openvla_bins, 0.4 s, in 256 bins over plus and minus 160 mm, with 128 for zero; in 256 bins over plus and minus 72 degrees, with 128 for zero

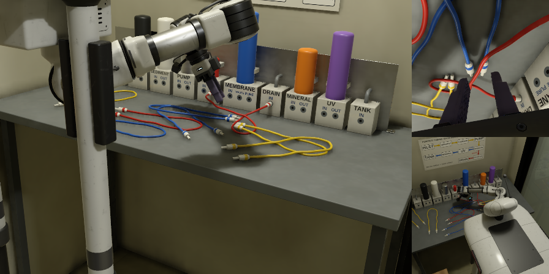R 41 -122 1461, 47 85 24, 15 -35 93, 30. Base. Camera 479, 4 -93 -36

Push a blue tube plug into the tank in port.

131 134 124 128 135 131 70 128 128 128
